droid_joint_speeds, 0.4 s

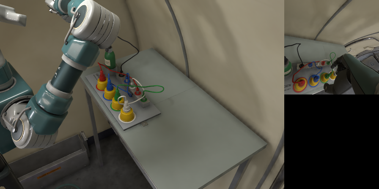R joints 140 8 -103 102 -72 102 -47, 427 55 260, 6 3 -100, 66 -75 2, 32, tips 15 14 124, 15 79 126, 6 43 74, -10 40 66, -22 39 60. Torso joints 629. Base. Camera -13 -707 794, 49 56 -67, 75 -66 0

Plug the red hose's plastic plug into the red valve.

[0.04, 0.35, 0.09, 0.35, -0.09, -0.06, -0.43, 0.67, 0.000, 0.000, 0.000, 0.000, 0.000, 0.000, 0.000, 0.000, 0.000, 0.000, 0.000, 0.000, 0.000, 0.000, 0.000, -0.001, 0.000, 0.000, 0.000]
